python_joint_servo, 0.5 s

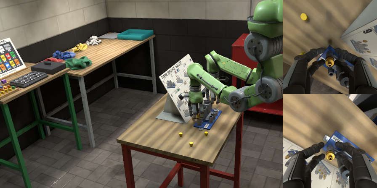R joints -3 -27 51 88 122 145 -2, 403 -181 68, 0 0 -100, -61 79 0, 28, tips 18 -22 146, 18 22 146, -18 22 147, -18 -22 147. L joints -27 -18 61 63 131 133 -74, 430 19 67, 0 0 -100, 61 -79 0, 27, tips 19 21 147, 18 -22 147, -18 -21 147, -18 21 147. Torso joints 805. Base. Camera -116 1402 882, 49 -77 -41, -86 -50 -9
right.servo_j([-0.053, -0.471, 0.888, 1.528, 2.133, 2.531, -0.036])
right.gripper.move(0.028)
right.move_thumb(0.018, -0.022, 0.146)
right.move_index(0.018, 0.022, 0.146)
right.move_middle(-0.018, 0.022, 0.147)
right.move_ring(-0.018, -0.022, 0.147)
left.servo_j([-0.473, -0.321, 1.067, 1.096, 2.285, 2.326, -1.297])
left.gripper.move(0.027)
left.move_thumb(0.019, 0.021, 0.147)
left.move_index(0.018, -0.022, 0.147)
left.move_middle(-0.018, -0.021, 0.147)
left.move_ring(-0.018, 0.021, 0.147)
torso.move(0.805)
base.move(0.000, 0.000, 0.000)

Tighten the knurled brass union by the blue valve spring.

right.servo_j([-0.036, -0.473, 0.932, 1.467, 2.161, 2.496, -0.501])
right.gripper.move(0.027)
left.servo_j([-0.468, -0.337, 1.037, 1.161, 2.260, 2.361, -0.850])
